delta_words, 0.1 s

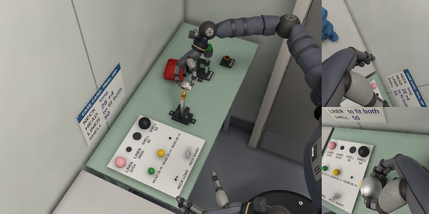R 68 1052 904, 5 60 -80, -84 46 29, 39, tips 15 20 124, 24 73 125, 6 74 125, -10 40 59, -21 40 54. L 69 889 384, -52 14 84, 80 -26 54, 96, tips 15 12 123, 21 -106 124, 4 -106 125, -13 -107 122, -28 -104 102. Camera 2058, -3 80 60, 100 3 0

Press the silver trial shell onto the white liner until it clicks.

R right 2 up 3 away 4 tipaway 5 cw 2 close 15t502525493i499488497m499487496r500501498l500500498 L right 1
